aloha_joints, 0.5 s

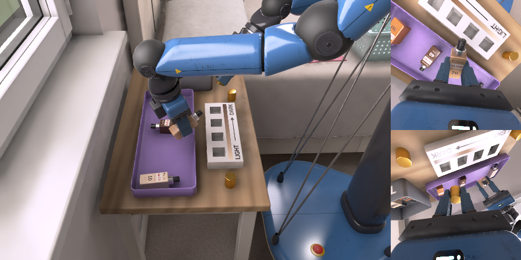R joints -25 -21 112 0 -49 26, 414 -57 131, 60 28 -75, -9 95 29, 25. L joints -11 26 57 12 -93 37, 522 81 81, -22 -18 -96, -45 89 -6, 29. Torso joints 740. Base. Camera 486 694 626, 1 -74 -67, -100 1 -2
[-0.192, 0.451, 0.988, 0.218, -1.628, 0.639, 0.31, -0.443, -0.369, 1.949, -0.001, -0.854, 0.447, 0.26, 0.740, 0.000, 0.000, 0.000]

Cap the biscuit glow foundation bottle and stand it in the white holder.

[-0.126, 0.465, 0.948, 0.385, -1.778, 0.808, 0.00, -0.686, -0.282, 1.843, -0.266, -0.616, 0.833, 0.00, 0.740, 0.000, 0.000, 0.000]
